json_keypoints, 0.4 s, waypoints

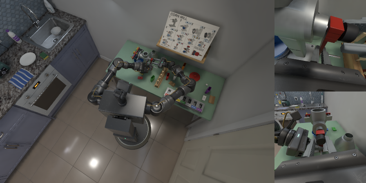R 660 -173 167, 34 89 -30, 94 -30 18, 35. L 670 -139 90, 79 -25 -56, -30 -95 0, 9. Base. Camera -253 -219 1489, 37 11 -92, 19 -98 -5
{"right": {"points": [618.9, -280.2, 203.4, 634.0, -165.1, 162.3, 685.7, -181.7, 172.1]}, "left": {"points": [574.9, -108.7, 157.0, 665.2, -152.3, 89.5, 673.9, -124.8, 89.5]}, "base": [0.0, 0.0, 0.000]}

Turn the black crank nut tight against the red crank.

{"right": {"points": [627.6, -282.7, 200.2, 642.3, -167.7, 158.9, 693.5, -183.8, 168.3]}, "left": {"points": [574.6, -107.8, 157.6, 665.4, -150.4, 90.6, 673.2, -125.6, 90.4]}}
